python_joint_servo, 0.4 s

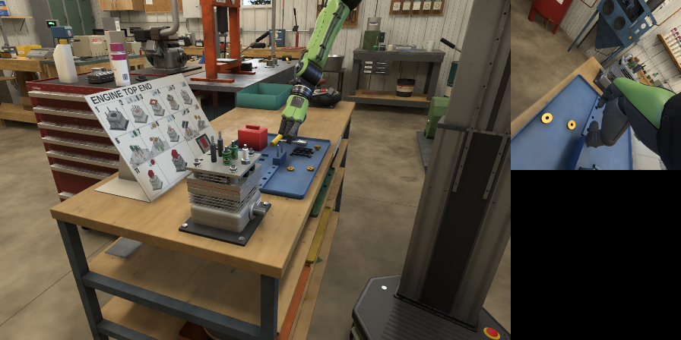R joints -50 58 89 5 37, 239 -474 913, 12 -17 -98, 95 31 7, 19, tips 17 23 106, 17 71 108, 6 43 74, -10 40 66. Torso joints 923. Base. Camera 1035 -26 1240, -74 -53 -42, -59 81 -1
arm.servo_j([-0.870, 1.015, 1.554, 0.079, 0.652])
arm.gripper.move(0.019)
arm.move_thumb(0.017, 0.023, 0.106)
arm.move_index(0.017, 0.071, 0.108)
arm.move_middle(0.006, 0.043, 0.074)
arm.move_ring(-0.010, 0.040, 0.066)
torso.move(0.923)
base.move(0.000, 0.000, 0.000)

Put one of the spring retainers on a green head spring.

arm.servo_j([-0.721, 0.802, 1.473, -0.081, 0.649])
arm.move_index(0.017, 0.070, 0.108)
arm.move_middle(0.006, 0.044, 0.074)
